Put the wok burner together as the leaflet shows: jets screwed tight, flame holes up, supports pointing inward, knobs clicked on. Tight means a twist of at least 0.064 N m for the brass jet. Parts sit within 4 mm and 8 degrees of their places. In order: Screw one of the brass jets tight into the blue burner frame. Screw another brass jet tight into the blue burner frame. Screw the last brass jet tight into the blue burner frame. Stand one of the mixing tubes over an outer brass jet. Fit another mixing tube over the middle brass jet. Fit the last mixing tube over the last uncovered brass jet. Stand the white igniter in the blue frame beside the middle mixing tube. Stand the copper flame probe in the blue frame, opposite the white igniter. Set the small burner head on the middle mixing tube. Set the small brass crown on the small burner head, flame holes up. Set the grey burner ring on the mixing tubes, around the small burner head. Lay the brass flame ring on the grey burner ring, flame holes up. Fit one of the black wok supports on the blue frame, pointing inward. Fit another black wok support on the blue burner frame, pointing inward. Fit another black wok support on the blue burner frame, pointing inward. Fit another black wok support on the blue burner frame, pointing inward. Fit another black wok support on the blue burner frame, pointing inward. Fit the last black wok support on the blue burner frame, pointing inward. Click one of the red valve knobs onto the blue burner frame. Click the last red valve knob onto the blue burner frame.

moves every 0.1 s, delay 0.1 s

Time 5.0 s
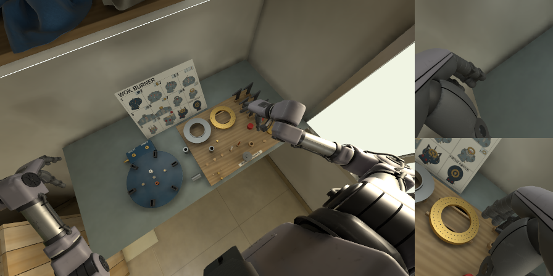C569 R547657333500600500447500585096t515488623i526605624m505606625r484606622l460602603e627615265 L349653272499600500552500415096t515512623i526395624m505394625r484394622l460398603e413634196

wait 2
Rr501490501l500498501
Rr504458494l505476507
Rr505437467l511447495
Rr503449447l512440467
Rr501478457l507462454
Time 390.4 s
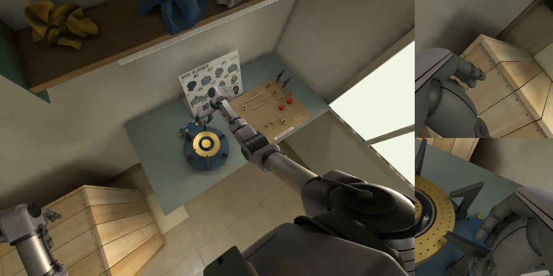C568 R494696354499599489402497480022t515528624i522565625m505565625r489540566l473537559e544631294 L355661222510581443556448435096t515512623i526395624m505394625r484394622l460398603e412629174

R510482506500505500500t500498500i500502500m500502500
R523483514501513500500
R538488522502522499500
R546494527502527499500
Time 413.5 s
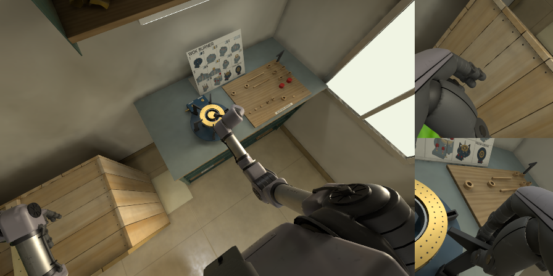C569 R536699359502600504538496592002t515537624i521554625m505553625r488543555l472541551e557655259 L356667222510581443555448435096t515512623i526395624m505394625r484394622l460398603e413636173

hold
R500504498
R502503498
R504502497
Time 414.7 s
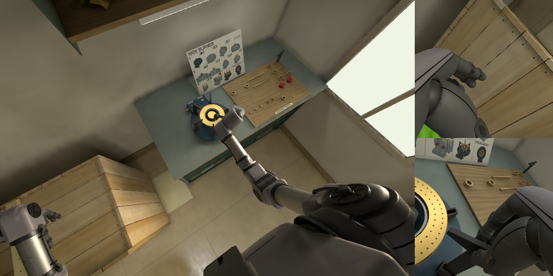C569 R536699358502600504538496592002t515537624i521554625m505553625r488543555l472541551e558655258 L356667222510581443555448435096t515512623i526395624m505394625r484394622l460398603e413636173

R498499500
R498501500
R500502501
R500503500
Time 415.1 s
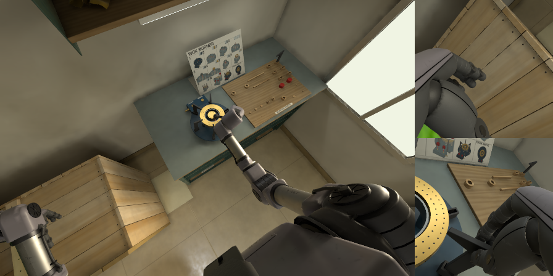C569 R536700358502600504538496592002t515537624i521554625m505553625r488543555l472541551e557655258 L356667222510581443555448435096t515512623i526395624m505394625r484394622l460398603e413636173

R500503500
R500503500
R500503501
R500503501
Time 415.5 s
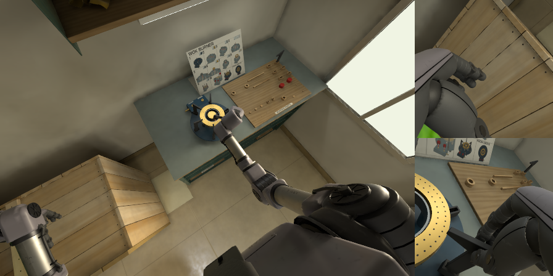C569 R536701358502600504538496592002t515537624i521554625m505553625r488543555l472541551e557655258 L356667222510581443555448435096t515512623i526395624m505394625r484394622l460398603e413636173

R500503500
R500504500
R500504500
R500503500
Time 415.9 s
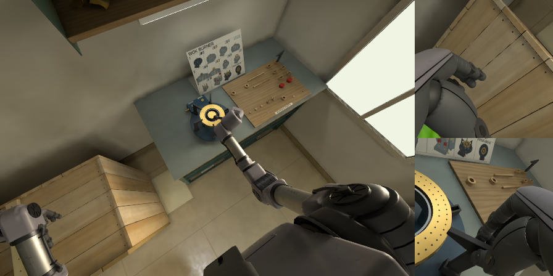C569 R536703358502600504538496592002t515537624i521554625m505553625r488543555l472541551e557655258 L356667222510581443555448435096t515512623i526395624m505394625r484394622l460398603e413636173

R500503500
R500504500
R500503501
R500503501
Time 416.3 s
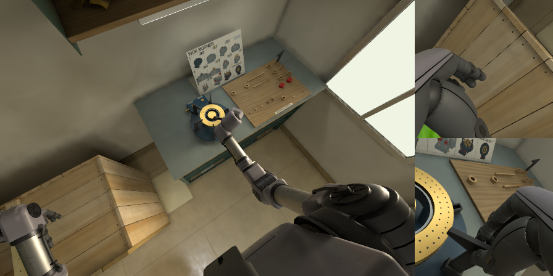C569 R536705358502600504538496592002t515537624i521554625m505553625r488543555l472541551e557655258 L356667222510581443555448435096t515512623i526395624m505394625r484394622l460398603e413636173

R500503500
R500504500
R501504500t502528487m500487493
R501505499
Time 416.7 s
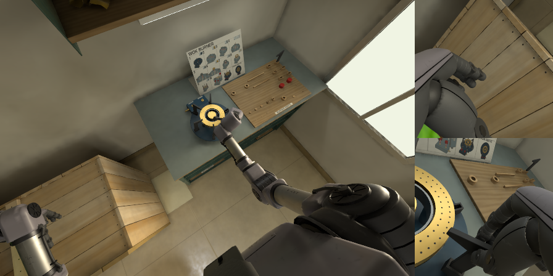C569 R536706358502600504538496592002t515537624i521554625m505553625r488543555l472541551e557655258 L356667222510581443555448435096t515512623i526395624m505394625r484394622l460398603e413636173

R500505498499500500500
R500504498
hold
R501504498499500500500
hold
R500500500500500500500
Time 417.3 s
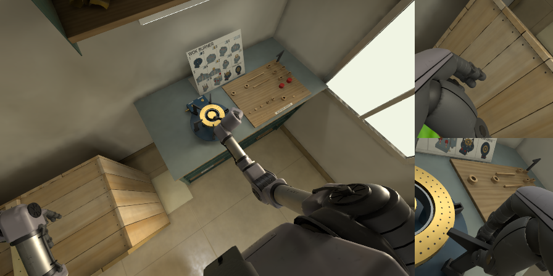C569 R536706358502600503538496592002t515537624i521554625m505553625r488543555l472541551e557655258 L356667222510581443555448435096t515512623i526395624m505394625r484394622l460398603e413636173

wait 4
Rt503523490i499487494m500489494
Rt501509497i500495498m500496498
Rt500499500i500501500m500501500
hold
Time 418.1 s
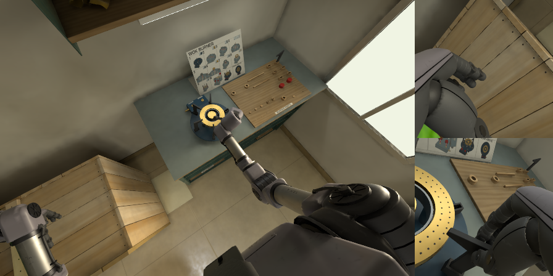C569 R536705358502600503538496592003t515536624i521554625m505554625r488543555l472541551e557655258 L356667222510581443555448435096t515512623i526395624m505394625r484394622l460398603e413636173

hold
Rt500500499i500501500m500501500
Rt500498500i500502500m500503500
Rt500494500i501508500m500508500r500499503l500499502
Rt500492501i501509500m500509500r500498506l500499504
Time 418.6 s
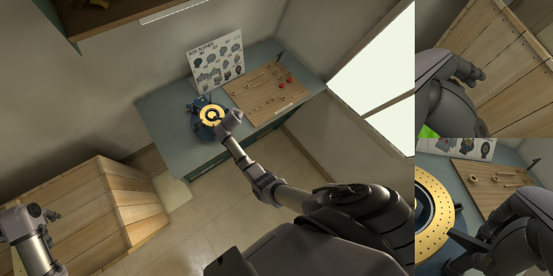C569 R536706358502600503538496592009t515533624i521557626m505557626r488543555l472541551e557655258 L356667222510581443555448435096t515512623i526395624m505394625r484394622l460398603e413636173

Rt500495501r500497507l500499504
Rt500499500i500503500r500499506l500499505
Rr500500504
Rr500500503l500499503
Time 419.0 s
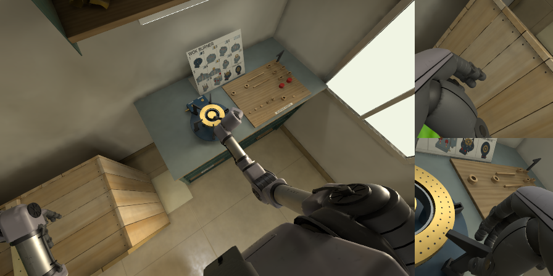C569 R536706358502600503538496592023t515527625i522565626m505565626r489540563l473539555e557655258 L356667222510581443555448435096t515512623i526395624m505394625r484394622l460398603e413636173

Rl500499502
Rl500499502
hold
R500498500
R500492499
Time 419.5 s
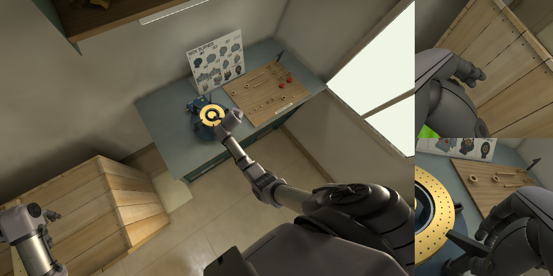C569 R536706358502600503538496592022t515529624i522565625m505565626r489540566l473538560e557655258 L356667222510581443555448435096t515512623i526395624m505394625r484394622l460398603e413636173

R500484500500499500500t500498501i500501500m500502500
R499479508500493500500i500502500
R498478518500486500500t500498500
R497487529499477500500
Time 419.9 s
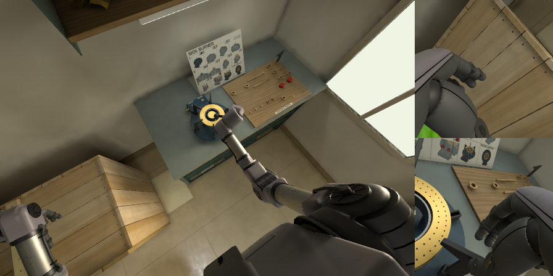C569 R536699361501600504532496595025t515527625i522567625m505567626r489540566l473538560e558655259 L356667222510581443555448435096t515512623i526395624m505394625r484394622l460398603e413636173

R496499536498470500500
R496506542498466500500
R495508542499466501500
R495507538499468501500
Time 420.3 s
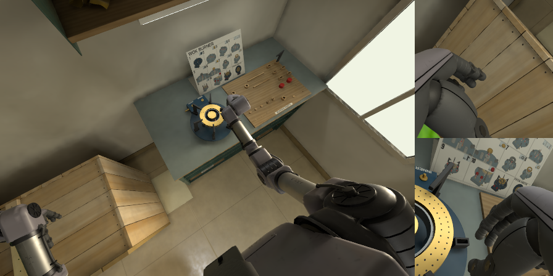C569 R534699376501600501489499599026t515526624i522567626m505567626r489540566l473538560e562651272 L356667222510581443555448435096t515512623i526395624m505394625r484394622l460398603e413636173

R497506534499472500500
R497505529500477500500
R498504522500482501500
R499502512500489501500
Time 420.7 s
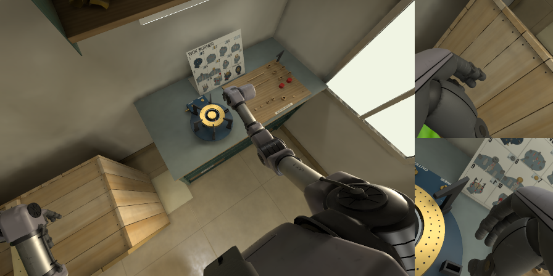C569 R532701389501600500453500588026t515526624i522567626m505567626r489540566l473538560e562642289 L356667222509581443555448435096t515512623i526395624m505394625r484394622l460398603e413636173

hold
hold
R500501500
hold
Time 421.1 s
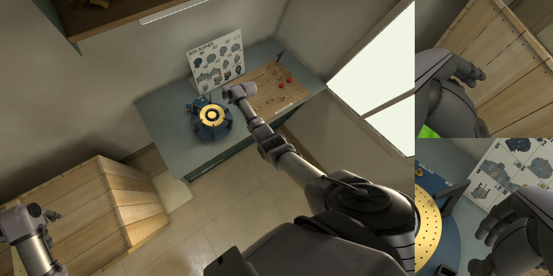C569 R532701391500600500447500585026t515526624i522567626m505567626r489540566l473538560e562639293 L356667222510581443555448435096t515512623i526395624m505394625r484394622l460398603e413636173

hold
hold
hold
R500500499
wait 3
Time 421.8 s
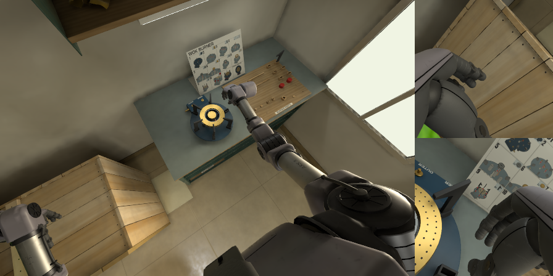C569 R532701391500600500448500585026t515526624i522567626m505567626r489540566l473538560e562639293 L356667222510581443555448435096t515512623i526395624m505394625r484394622l460398603e413636173

hold
B501497500
B502491500
B504483500
B506476500
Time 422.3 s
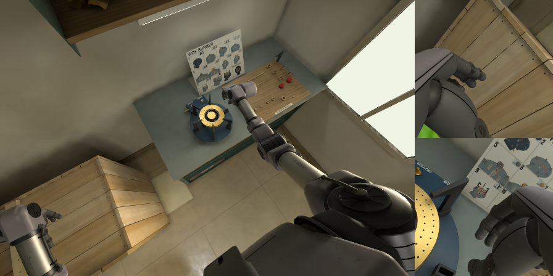C569 R527697394500600500447500585026t515526624i522567626m505567626r489540566l473538560e558635297 L353663223510581443556448436096t515512623i526395624m505394625r484394622l460398603e410632175

B508469500
B509463501
B511457501
R500500500 B513450501
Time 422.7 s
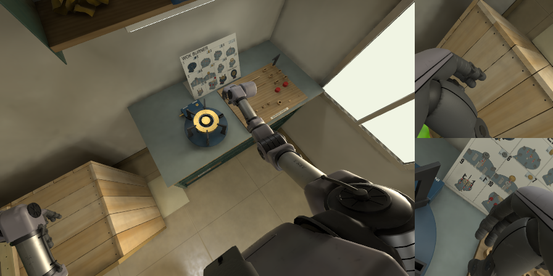C568 R535693393500600500447500585026t515526624i522567626m505567626r489540566l473538560e563631294 L359659223510581443556448435096t515512623i526395624m505394625r484394622l460398603e415627174

B514445500
B514442500
B516437500
B517433501
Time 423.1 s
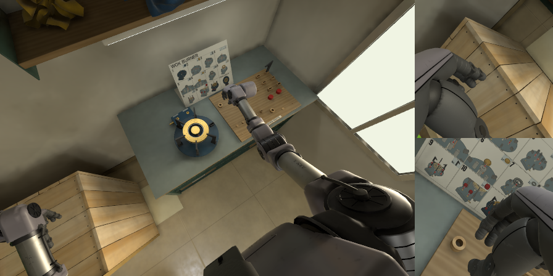C569 R530695397500600500447500585026t515526624i522567626m505567626r489540566l473538560e558632297 L355660227510581443556448435096t515512623i526395624m505394625r484394622l460398603e409629176

B517431501
B517429501
B518427501
B518429501
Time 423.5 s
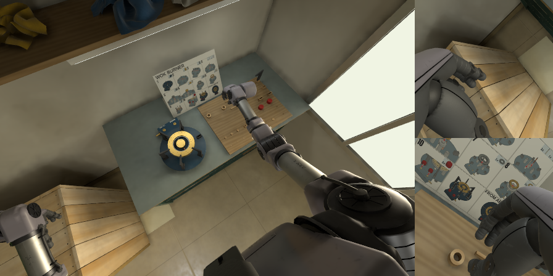C568 R536699396500600500447500585026t515526624i522567626m505567626r489540566l473538560e564636296 L362664225510582443556448436096t515512623i526395624m505394625r484394622l460398603e417633174

B518428501
B518427500
B518430500
B518432501
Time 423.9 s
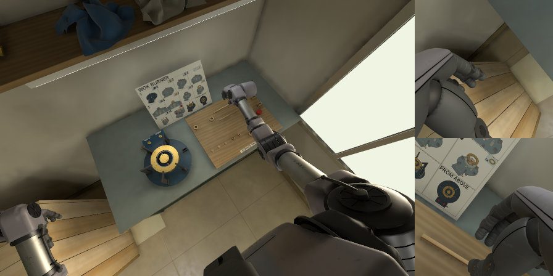C568 R532697396500600500448500586026t515526624i522567626m505567626r489540566l473538560e557635296 L354663229509581443555448434096t515512623i526395624m505394625r484394622l460398603e408632177

B516435501
B515440500
B514444500
B513449501
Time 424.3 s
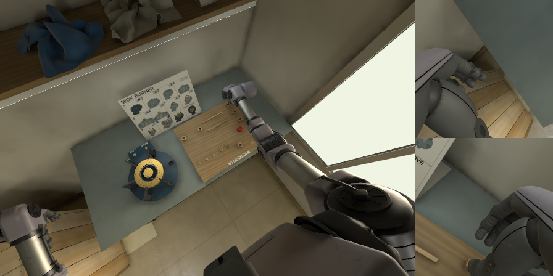C568 R534693397500600500449500586026t515526624i522567626m505567626r489540566l473538560e563631298 L357659230509582443555448434096t515512623i526395624m505394625r484394622l460398603e413627180

B511454501
B510460501
B509466500
B507473500
